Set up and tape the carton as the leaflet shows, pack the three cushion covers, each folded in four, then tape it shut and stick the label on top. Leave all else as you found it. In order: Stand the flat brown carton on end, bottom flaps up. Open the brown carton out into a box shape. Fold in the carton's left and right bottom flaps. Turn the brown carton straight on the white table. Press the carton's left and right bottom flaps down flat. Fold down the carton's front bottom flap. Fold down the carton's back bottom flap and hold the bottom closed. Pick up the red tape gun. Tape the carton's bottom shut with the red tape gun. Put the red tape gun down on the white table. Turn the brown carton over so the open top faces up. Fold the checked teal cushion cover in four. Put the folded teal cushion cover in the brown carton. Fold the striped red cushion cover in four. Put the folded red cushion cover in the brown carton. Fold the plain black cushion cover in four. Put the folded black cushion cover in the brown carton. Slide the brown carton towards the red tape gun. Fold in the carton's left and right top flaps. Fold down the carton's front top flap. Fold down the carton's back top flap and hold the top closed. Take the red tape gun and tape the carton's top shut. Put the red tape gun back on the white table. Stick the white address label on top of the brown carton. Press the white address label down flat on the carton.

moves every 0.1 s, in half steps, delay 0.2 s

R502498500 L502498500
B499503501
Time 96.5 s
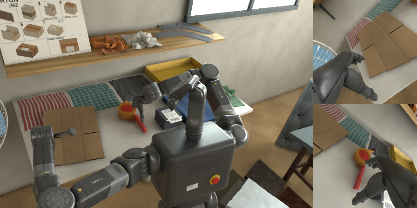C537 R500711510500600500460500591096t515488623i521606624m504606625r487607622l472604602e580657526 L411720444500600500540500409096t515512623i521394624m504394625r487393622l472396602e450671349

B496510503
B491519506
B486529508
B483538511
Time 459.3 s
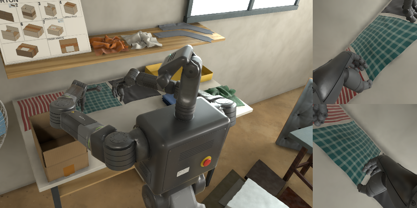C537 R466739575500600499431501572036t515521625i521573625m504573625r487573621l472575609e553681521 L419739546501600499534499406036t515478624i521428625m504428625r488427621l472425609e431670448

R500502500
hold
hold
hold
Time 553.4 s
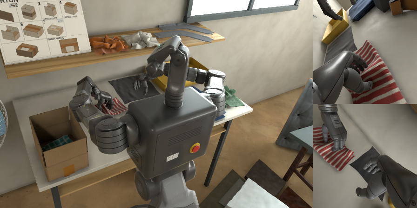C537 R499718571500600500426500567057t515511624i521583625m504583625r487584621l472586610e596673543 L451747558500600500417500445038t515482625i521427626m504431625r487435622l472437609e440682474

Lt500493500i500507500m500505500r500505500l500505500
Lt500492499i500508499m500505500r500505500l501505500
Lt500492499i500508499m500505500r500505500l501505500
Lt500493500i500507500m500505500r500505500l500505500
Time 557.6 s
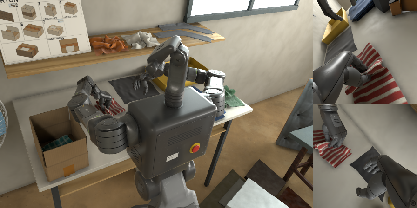C537 R499718571500600500426500567057t515511624i521583625m504583625r487584621l472586610e596673543 L451745558500600500417500445001t515464625i522448626m504448626r487453622l472451609e438681472

L506464489500498500500
L504466489500496498500
L504466489
L506466487500496500500
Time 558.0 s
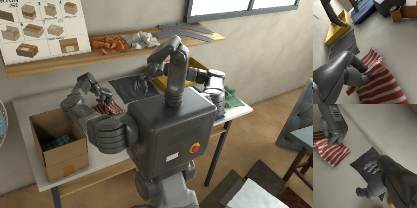C537 R499718571500600500426500567057t515511624i521583625m504583625r487584621l472586610e596673543 L452739556500600500418500443001t515464625i522448626m504448626r487453622l472451609e433680469

L507466484e475482486
L509468480500496500500e475482484
L509470480500496498500e477486484
L507476484500496498500
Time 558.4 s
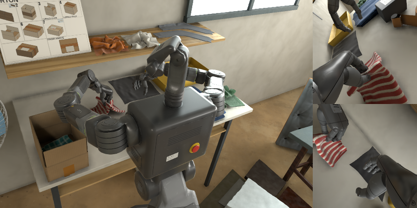C537 R499718571500600500426500567057t515511624i521583625m504583625r487584621l472586610e596673543 L453732554500600500419500441001t515464625i522448626m504448626r487453622l472451609e427677466

L506484487500496500500
hold
hold
hold
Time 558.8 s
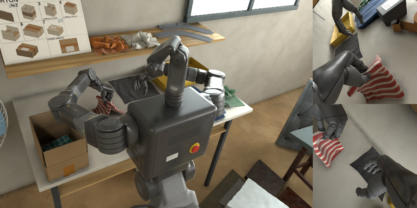C537 R499718571500600500426500567057t515511624i521583625m504583625r487584621l472586610e596673543 L455728551500600500421500439001t515464625i522448626m504448626r487453622l472451609e423675462

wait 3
L504494489500498500500
L511488480500496500500
L513480471500494500500
L516474465500490500500
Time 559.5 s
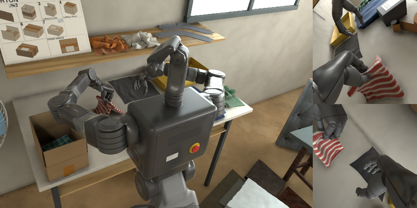C537 R499718571500600500426500567057t515511624i521583625m504583625r487584621l472586610e596673543 L455728550500600500422500438001t515464625i522448626m504448626r487453622l472451609e421674461

L514466467500486500500
L511460470500484500500
L508454476500484500500
L502454479500484498500
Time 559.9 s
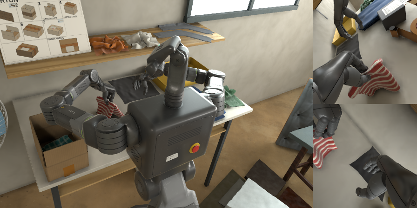C537 R499718571500600500426500567057t515511624i521583625m504583625r487584621l472586610e596673543 L458722544500600500427500432001t515464625i522448626m504448626r487453622l472451609e415671454

L498454480500482498500
L496452480500480500500e482464481
L494452481500480500500
L492454481500480500500
